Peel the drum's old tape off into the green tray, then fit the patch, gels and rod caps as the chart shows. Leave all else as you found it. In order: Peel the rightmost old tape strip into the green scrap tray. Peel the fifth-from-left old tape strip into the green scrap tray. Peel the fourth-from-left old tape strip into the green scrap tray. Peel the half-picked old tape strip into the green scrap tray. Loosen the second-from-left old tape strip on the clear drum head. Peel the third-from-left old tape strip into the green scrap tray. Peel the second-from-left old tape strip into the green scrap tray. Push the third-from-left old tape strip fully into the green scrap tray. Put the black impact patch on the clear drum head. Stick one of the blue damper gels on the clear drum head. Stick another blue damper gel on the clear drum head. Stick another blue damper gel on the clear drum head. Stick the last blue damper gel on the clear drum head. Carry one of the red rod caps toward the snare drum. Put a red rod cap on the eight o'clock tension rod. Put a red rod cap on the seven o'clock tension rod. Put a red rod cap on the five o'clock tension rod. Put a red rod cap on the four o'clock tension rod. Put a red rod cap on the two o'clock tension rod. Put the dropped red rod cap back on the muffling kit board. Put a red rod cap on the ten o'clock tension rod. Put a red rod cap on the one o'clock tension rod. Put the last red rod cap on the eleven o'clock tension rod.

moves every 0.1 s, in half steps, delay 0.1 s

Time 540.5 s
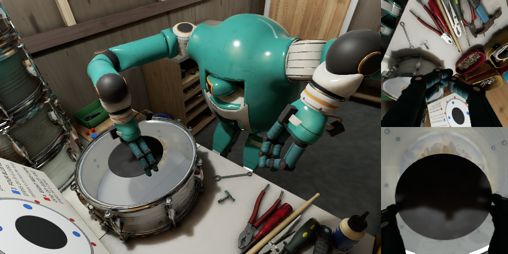C540 R452623364501600500567499425126t500408634i512589637m488589637e421576432 L536593325459591495502495400000t500499639i512507641m488501645e633549339

Rt500509505i500494503m500493504
Rt500502502i500498501m500498501
Rt500499499i500501499m500501499
Rt500498498i500502498m500502498
Rt500496496i500505497m500505497
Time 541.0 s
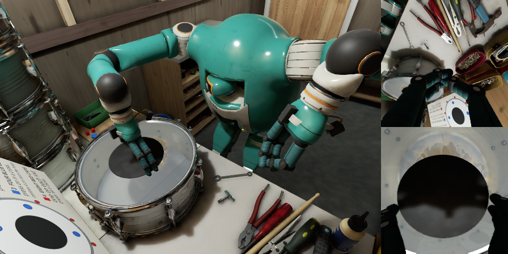C540 R452623364501600500567499425126t500407634i512588637m488589637e421575432 L536593325459591495502495400000t500499639i512507641m488501645e633549339

Rt500495495i500506496m500506496
Rt500494494i500509495m500509495
Rt500496496
hold
